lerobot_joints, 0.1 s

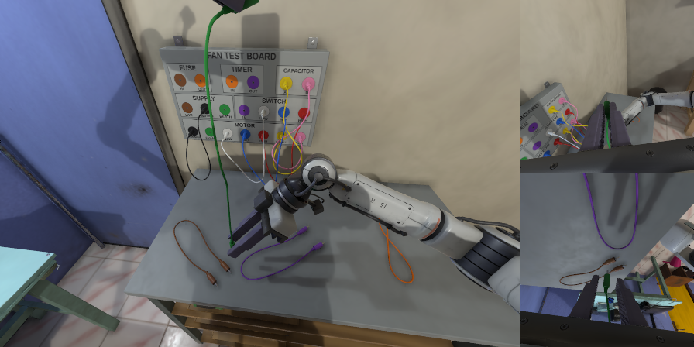R joints 59 28 -65 103 -90 70 153, 393 60 86, -15 66 -74, -99 -9 13, 34. L joints 111 49 -57 108 -61 64 5, 401 28 521, 31 -85 -43, -94 -35 0, 11. Torso joints 305. Base. Head 0 40. Camera 155 0 504, 77 0 -64, 0 -100 0
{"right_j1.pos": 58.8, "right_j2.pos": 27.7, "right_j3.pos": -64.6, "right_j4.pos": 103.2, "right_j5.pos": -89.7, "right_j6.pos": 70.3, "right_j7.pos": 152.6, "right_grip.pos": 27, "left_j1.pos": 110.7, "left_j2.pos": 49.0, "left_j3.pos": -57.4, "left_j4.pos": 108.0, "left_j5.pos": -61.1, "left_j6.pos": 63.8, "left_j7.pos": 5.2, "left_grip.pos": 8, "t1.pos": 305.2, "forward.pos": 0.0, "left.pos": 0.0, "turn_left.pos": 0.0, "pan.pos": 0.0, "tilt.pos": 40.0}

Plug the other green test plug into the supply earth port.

{"right_j1.pos": 58.8, "right_j2.pos": 27.7, "right_j3.pos": -64.6, "right_j4.pos": 103.2, "right_j5.pos": -89.7, "right_j6.pos": 70.3, "right_j7.pos": 152.6, "right_grip.pos": 0, "left_j1.pos": 110.7, "left_j2.pos": 49.0, "left_j3.pos": -57.4, "left_j4.pos": 108.0, "left_j5.pos": -61.1, "left_j6.pos": 63.8, "left_j7.pos": 5.2, "left_grip.pos": 0, "t1.pos": 305.2, "forward.pos": 0.1, "left.pos": 0.0, "turn_left.pos": 0.0, "pan.pos": 0.0, "tilt.pos": 40.0}
